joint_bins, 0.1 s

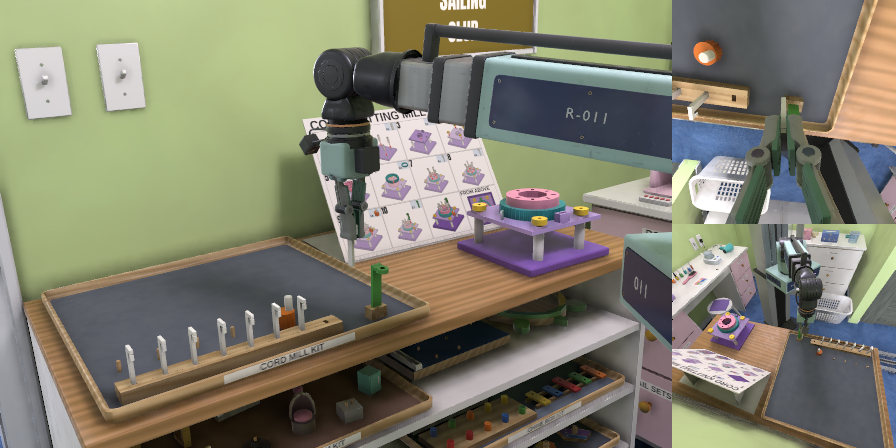R joints 36 97 34 34 1 -97 10, 478 -304 143, 1 1 -100, -72 -69 -1, 4. Torso joints 614. Base. Camera 471 619 421, 3 -96 -28, -100 -2 -5

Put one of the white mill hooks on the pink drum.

138 130 130 130 127 125 104 1 128 128 128 128
